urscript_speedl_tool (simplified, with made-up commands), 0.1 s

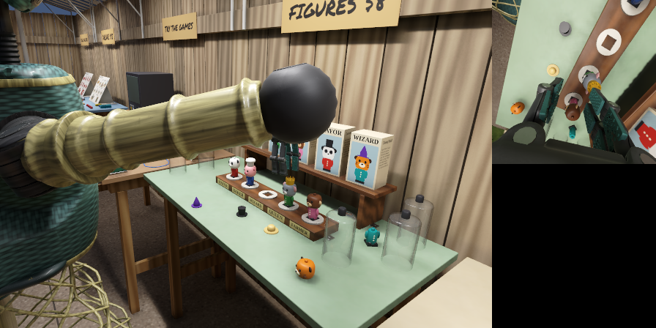R 128 322 941, 7 100 -7, 69 0 72, 49. Base. Camera 505, 1 32 95, 100 -2 0

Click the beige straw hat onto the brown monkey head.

speedl(in_tool([-0.034, -0.191, 0.114, 0.02, 0.27, -0.01]), a=5)
rq_move(144)
set_base([0.000, 0.000, 0.00])
